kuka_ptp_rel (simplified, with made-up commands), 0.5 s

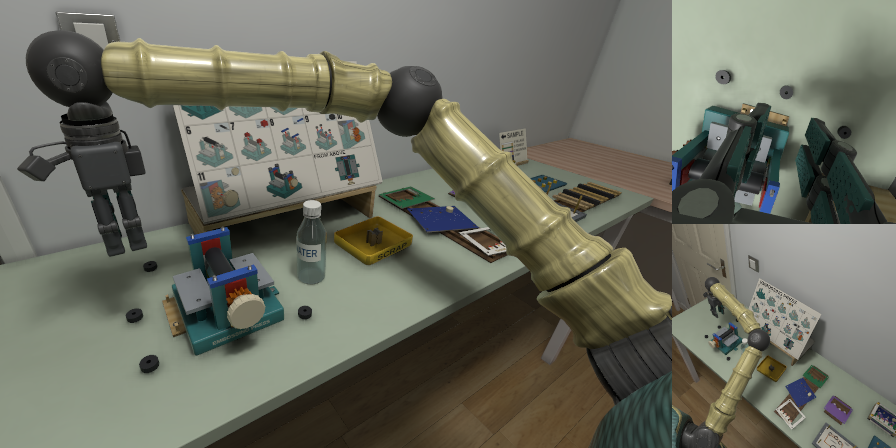R joints 125 28 68 76 -60 -94 -8, 838 -130 169, -1 0 -100, 78 -62 0, 39. Torso joints 396. Base. Camera 395 201 458, 25 -83 -49, -95 -32 5

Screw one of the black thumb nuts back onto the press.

PTP_REL {A1 -5.20, A2 0.26, A3 -2.01, A4 4.25, A5 -3.44, A6 7.33, A7 2.62}
SET_torso({t1 0.8})
